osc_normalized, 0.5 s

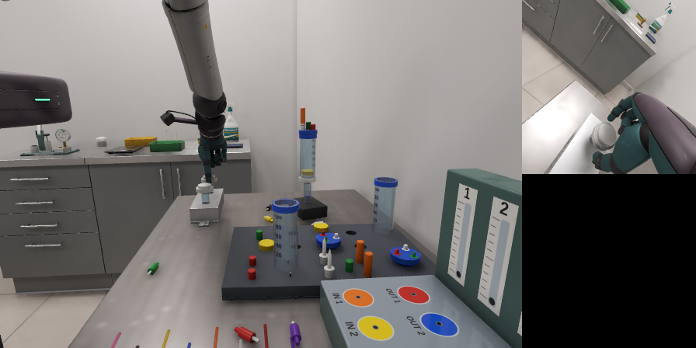R 289 451 87, 0 0 -100, -34 94 0, 35, tips 15 12 124, 15 81 125, 6 44 70, -10 40 61, -21 39 55. Base. Camera 594 -337 290, -19 95 -23, 98 19 -3

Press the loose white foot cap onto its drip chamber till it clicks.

[-0.028, 0.077, 0.158, -0.003, 0.014, 0.000, 0.44, -0.001, 0.026, 0.000, 0.000, -0.022, 0.000, 0.000, -0.004, 0.019, 0.001, -0.001, 0.022, -0.004, -0.002, 0.025, 0.000, 0.000, 0.000]
